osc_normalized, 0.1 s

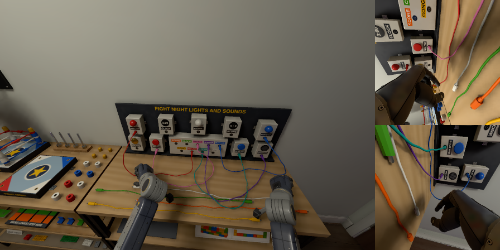R 494 -406 67, 17 -82 -55, 99 13 10, 7, tips 15 31 124, 15 63 125, 7 43 74, -10 40 66, -21 39 60. L 494 275 66, 6 75 -66, -100 6 -2, 8, tips 15 -30 124, 15 -63 125, 6 -43 74, -10 -40 66, -21 -39 60. Base. Camera 121 7 626, 84 7 -54, 8 -100 0

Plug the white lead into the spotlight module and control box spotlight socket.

[0.001, -0.009, -0.057, 0.022, 0.008, -0.053, 0.84, 0.000, 0.000, 0.000, 0.000, 0.000, 0.000, 0.000, 0.000, 0.000, 0.000, 0.000, 0.000, 0.000, 0.000, 0.000, 0.000, 0.018, -0.049, 0.049, -0.038, 0.040, 0.83, 0.000, 0.000, 0.000, 0.000, 0.000, 0.000, 0.000, 0.000, 0.000, 0.000, 0.000, 0.000, 0.000, 0.000, 0.000, 0.000, 0.000, 0.000]
